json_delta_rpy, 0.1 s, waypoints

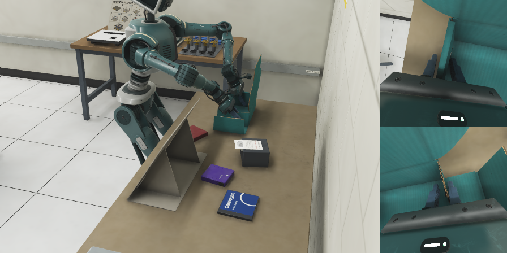R 528 -133 843, 72 -1 -70, -2 -100 0, 22. L 517 116 829, 45 21 -87, -1 -97 -24, 32. Base. Camera 740 -1988 1757, -22 86 -46, 97 25 1

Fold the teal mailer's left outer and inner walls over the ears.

{"right": {"position": {"x": -0.9, "y": -0.5, "z": -6.1}, "rotation": {"roll": 0.1, "pitch": -0.9, "yaw": 0.1}, "grip": 0.57}, "left": {"position": {"x": 0.0, "y": 1.9, "z": -7.4}, "rotation": {"roll": -0.4, "pitch": 0.2, "yaw": 0.5}}, "base": {"forward": 0.6, "left": 0.2, "turn_left": 0.0}}
